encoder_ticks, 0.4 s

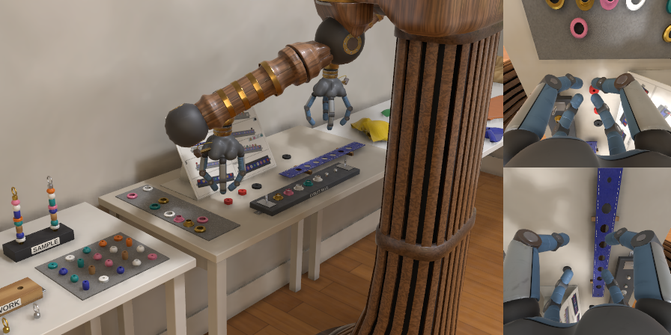R joints 72 103 -129 120 81 -50 -81, 494 -451 139, 0 0 -100, -62 79 0, 96, tips 0 -58 179, 58 0 178, 0 58 178, -58 0 178. L joints 61 67 -113 123 58 -85 -73, 497 208 87, 0 0 -100, 78 62 0, 30, tips 0 25 179, 25 0 179, 0 -25 179, -25 0 179. Torso joints 480. Base. Camera -726 1727 942, 55 -75 -38, -81 -59 1
2866,3221,580,3417,2974,1481,1123,96,0,-58,179,58,0,178,0,58,178,-58,0,178,2744,2811,761,3451,2709,1085,1214,30,0,25,179,25,0,179,0,-25,179,-25,0,179,480,0,0,2048

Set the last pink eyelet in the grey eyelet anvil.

2865,3221,580,3417,2974,1480,1124,96,0,-57,179,58,0,178,0,58,178,-58,0,178,2822,2857,769,3392,2757,1135,1077,30,0,25,179,25,0,179,0,-25,179,-26,0,179,480,0,0,2048
